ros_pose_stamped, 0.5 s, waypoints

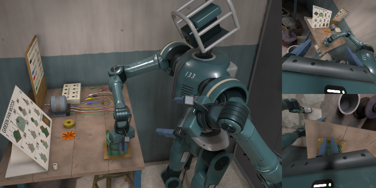R 404 -13 78, 1 0 -100, 98 21 1, 11. L 346 343 505, 39 -81 -43, -72 -56 40, 110. Base. Camera 653 940 973, -29 -81 -51, -94 34 0
right_pose: {position: {x: 0.4043, y: -0.0129, z: 0.0785}, orientation: {x: 0.629, y: 0.777, z: 0.005, w: 0.002}}
right_gripper: {position: 0.0108}
left_pose: {position: {x: 0.3464, y: 0.3431, z: 0.5051}, orientation: {x: 0.800, y: -0.273, z: 0.376, w: 0.380}}
left_gripper: {position: 0.1100}
base: {forward: 0.0000, left: 0.0000, turn_left: 0.000}

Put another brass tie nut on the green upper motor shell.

right_pose: {position: {x: 0.3760, y: -0.0964, z: 0.1765}, orientation: {x: 0.453, y: 0.891, z: 0.001, w: 0.001}}
right_gripper: {position: 0.0000}
left_pose: {position: {x: 0.3460, y: 0.3430, z: 0.5054}, orientation: {x: 0.800, y: -0.273, z: 0.376, w: 0.380}}
base: {forward: -0.0001, left: -0.0001, turn_left: 0.000}
